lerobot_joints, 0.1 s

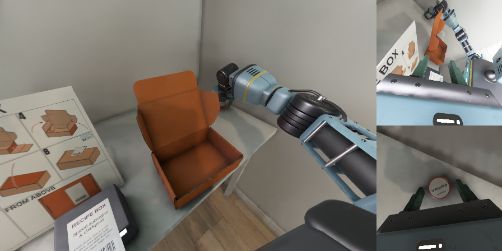R joints 121 31 -78 45 63 -77 49, 763 -408 21, 34 -23 -91, -56 -83 0, 78. L joints 128 69 -61 102 144 -72 -9, 483 237 309, 11 -90 -42, -80 -33 51, 50. Torso joints 261. Base. Head -19 40. Camera 237 -28 390, 72 -25 -65, -33 -94 0
{"right_j1.pos": 121.0, "right_j2.pos": 31.5, "right_j3.pos": -78.2, "right_j4.pos": 45.2, "right_j5.pos": 62.7, "right_j6.pos": -77.3, "right_j7.pos": 48.7, "right_grip.pos": 71, "left_j1.pos": 128.4, "left_j2.pos": 69.3, "left_j3.pos": -61.0, "left_j4.pos": 102.4, "left_j5.pos": 143.5, "left_j6.pos": -71.6, "left_j7.pos": -8.6, "left_grip.pos": 45, "t1.pos": 260.9, "forward.pos": 0.0, "left.pos": 0.0, "turn_left.pos": 0.0, "pan.pos": -19.1, "tilt.pos": 40.4}

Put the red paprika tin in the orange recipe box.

{"right_j1.pos": 121.1, "right_j2.pos": 31.2, "right_j3.pos": -78.5, "right_j4.pos": 45.0, "right_j5.pos": 62.5, "right_j6.pos": -77.5, "right_j7.pos": 48.7, "right_grip.pos": 46, "left_j1.pos": 128.3, "left_j2.pos": 69.3, "left_j3.pos": -61.0, "left_j4.pos": 102.4, "left_j5.pos": 143.5, "left_j6.pos": -71.6, "left_j7.pos": -8.6, "left_grip.pos": 45, "t1.pos": 260.9, "forward.pos": -0.1, "left.pos": 0.0, "turn_left.pos": 0.0, "pan.pos": -19.2, "tilt.pos": 40.4}
